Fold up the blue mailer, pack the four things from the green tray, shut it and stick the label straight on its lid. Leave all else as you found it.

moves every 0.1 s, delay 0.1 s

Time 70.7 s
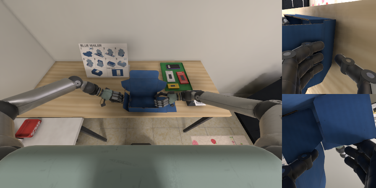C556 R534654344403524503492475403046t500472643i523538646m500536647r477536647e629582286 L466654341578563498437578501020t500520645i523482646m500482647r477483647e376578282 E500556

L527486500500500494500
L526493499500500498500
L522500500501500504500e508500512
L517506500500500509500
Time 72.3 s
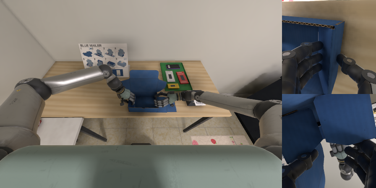C556 R534653344403523503492476403047t500471643i523538646m500536647r477536647e629582286 L483659341529596500404529502023t500522646i523481646m500482646r477482647e398576306 E500556

L500515500500500518500t500497499i500502500r500501500e539485525
L499516501501500517500t500497499e538487521
R502513497499501499500 L498511500501500510500t500496499m500502500e524494512
L497506500500500504500
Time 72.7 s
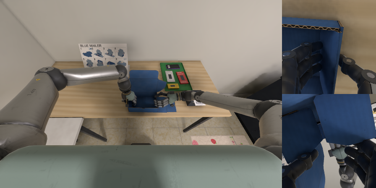C556 R533654344403523503492475403047t500471643i523538646m500536647r477536647e628583286 L483664341506600500400506502022t500521645i523481647m500481646r477481647e413571316 E500556

hold
Lt500496499i500503500m500502500r500502499
hold
Lm500503500
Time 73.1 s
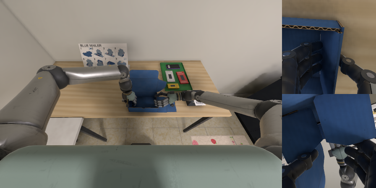C556 R534653344403524503491476403047t500471643i523538646m500536647r477536647e629582286 L483664341504600500400504502021t500520645i523481647m500481646r477481647e415570318 E500556

L497503500500500501500m500502500
L497503499505500502500t500493498i500505499m500503499r500503499e501497501
L497504498512499504500t500489496i500507498m500505498r500506499e500491502
L496503498516499503500t500486495i500508497m500507498r500507498e498492501
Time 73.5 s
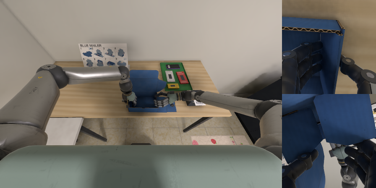C556 R533654344403524503491476403047t500471643i523538646m500536647r477536647e629582286 L483665341502600506400502502020t500519645i523481647m500482646r477482646e416569318 E500556

L495502498516500501500t500488495
L495502498516500500500i500507498
L495502499516500500500t500490496m500506498
L496502499513500500500i500508499
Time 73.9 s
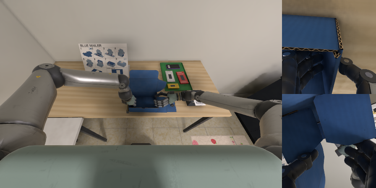C556 R533654344403524503491476403047t500471643i523538646m500536647r477536647e628582286 L482665340501596529400501502015t500515644i523482646m500483646r477485646e414568317 E500556

L496502499510500500500
L496503500506500501500
hold
hold
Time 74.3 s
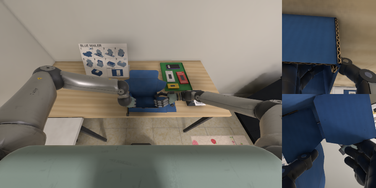C556 R533654344403524503491476403047t500471643i523538646m500536647r477536647e628582286 L482665340501592540400501502013t500514643i523482646m500484646r477485646e413570317 E500556

R502502497
R501490497t500490502i500499500m500501500r500501500
R495469499t500491501i500501500m500502500r500502500
R490454499t500493501i500503500m500503500r500503500
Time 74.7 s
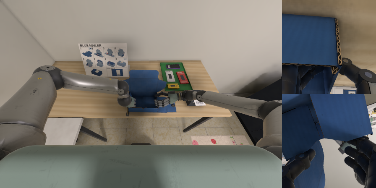C556 R534650343403525503490474404054t500465645i523537646m500536647r477536647e630581284 L482665340501592540400500501012t500514643i523483646m500484646r477486645e412569316 E500556

R493468498m500503500r500503500
Rt500497500
R499498499 Li500508497m500506498r500504499
hold
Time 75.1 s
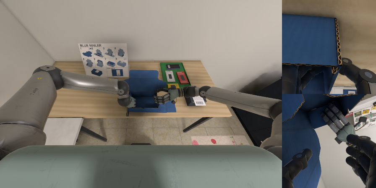C556 R532639343403524503490475404061t500460645i523539646m500539647r477539647e633575282 L482665340501591540400500501012t500514643i523484646m500484646r477486645e413570316 E500556

R497500500498501500500t500502500i500498500m500498500r500498500 Lt500490496i500509497m500507498r500505499
R485501502488505499500t500506500i500495500m500495500r500495500 Lt500481491i500514495m500512495r500510496
R471501504477510497500t500509500i500491500m500491500r500491500 Lt500478489i500516495m500514495r500511496
R464501506472512496500t500511500i500489500m500489500r500489500 Lt500477489r500511496
